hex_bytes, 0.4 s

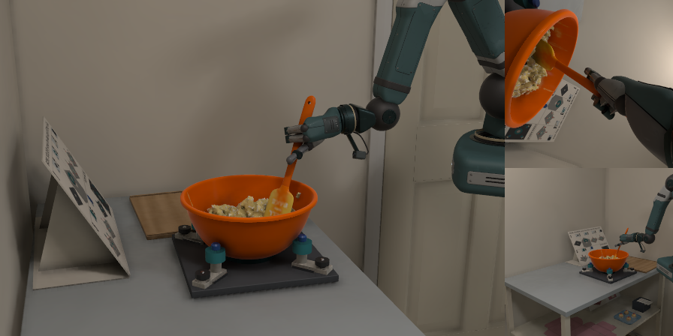R 54 345 1403, -90 23 38, -42 -15 -90, 0, tips 66 97 78, 23 47 57, 5 44 53. Base. Camera 606, 0 28 96, 100 0 0

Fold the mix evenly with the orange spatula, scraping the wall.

73D53DB9EA279689AAFFF800800800800800800800800800800800800
